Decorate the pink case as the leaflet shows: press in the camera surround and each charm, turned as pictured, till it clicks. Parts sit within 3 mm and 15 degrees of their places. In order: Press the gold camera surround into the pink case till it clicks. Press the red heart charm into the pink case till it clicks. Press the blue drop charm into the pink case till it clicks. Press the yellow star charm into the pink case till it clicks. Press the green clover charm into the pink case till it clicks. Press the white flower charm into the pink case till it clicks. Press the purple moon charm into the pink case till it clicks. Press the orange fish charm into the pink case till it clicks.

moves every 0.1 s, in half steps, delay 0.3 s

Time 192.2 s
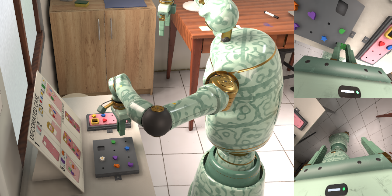C534 R527671644501600500526500597110e567640698 L479736542501600499465501594017e508671478

L477508576503516500500
L484514553501512501500
L490518532501508501500
L496514513
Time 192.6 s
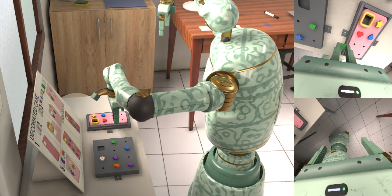C534 R527671644501600500526500597110e567640698 L474736559501600499477501597017e499671495

hold
hold
hold
L501504499
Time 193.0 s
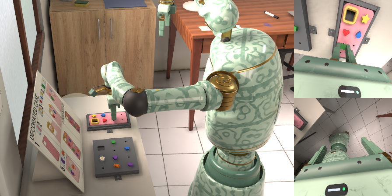C534 R527671644501600500525500597110e567640698 L472739565501600500482500598017e497673499

L500508497
L500510497
L501512499
L503512500
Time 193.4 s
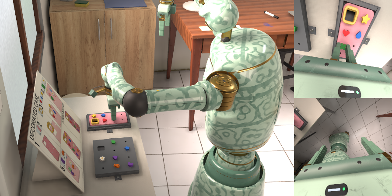C534 R527671644501600500526500597110e567640698 L472740565500600500482500598017e497674499

L500512500
L500516500
L501522499
L501522499
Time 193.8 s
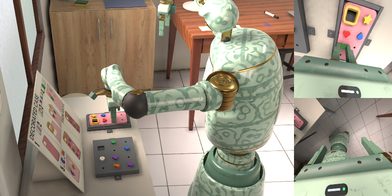C534 R527671644501600500526500597110e567640698 L472742565500600500482500598017e497675499

L501520499
L501514499
L501508499
L501502499
L501496499
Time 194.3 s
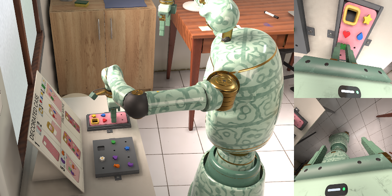C534 R527671644501600500526500597110e567640698 L472742565500600500482500598017e497675499

hold
hold
hold
hold
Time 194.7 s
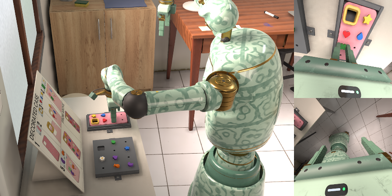C534 R527671644501600500526500597110e567640698 L472742565500600500482500598017e497675499

L500500500499500501510
hold
L500500500500500500500
hold
L503496500
L503486500
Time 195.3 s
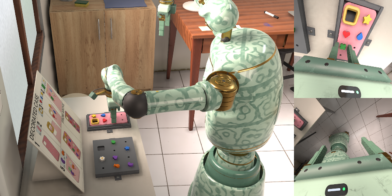C534 R527671644501600500526500597110e567640698 L471742565500600499482501598027e497675499

L501476496
L497470473500496500500
L494472446500494500500
L492482423500494500500
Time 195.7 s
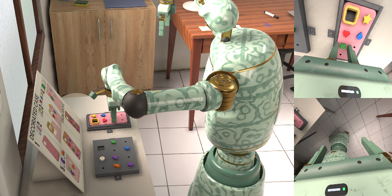C534 R527671644501600500526500597110e567640698 L472740565500600500482500598027e498673498

L493492410500492500500
L491498406500492500500
L492500404500492500500
L491500403499492499500
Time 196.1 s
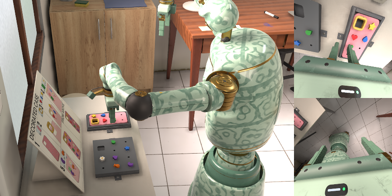C534 R527671644501600500526500597110e567640698 L470736552500600500478500598027e503672486

L491498403497492500500
L491498406499492501500
L491498406500492500500
L493502410500492500500
